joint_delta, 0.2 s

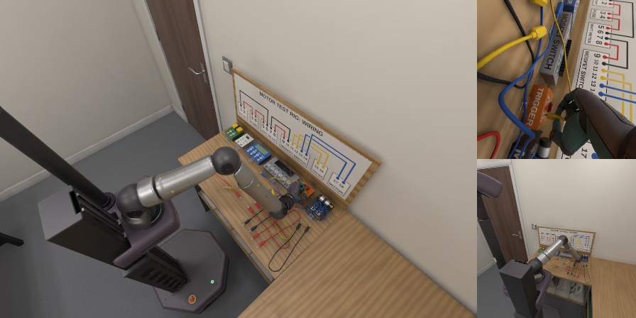R joints 22 77 -20 74 -47 -59 -31, 701 -287 878, 75 -45 -48, 54 84 6, 1, tips 16 36 106, 18 57 108, 6 45 63, -10 43 56, -22 42 51. Torso joints 778. Base. Camera 174 -523 1862, 33 50 -80, 78 -62 -7

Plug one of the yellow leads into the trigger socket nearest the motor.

R506517501490502498495499t504521486i505479485m500500500r500500500l501500501
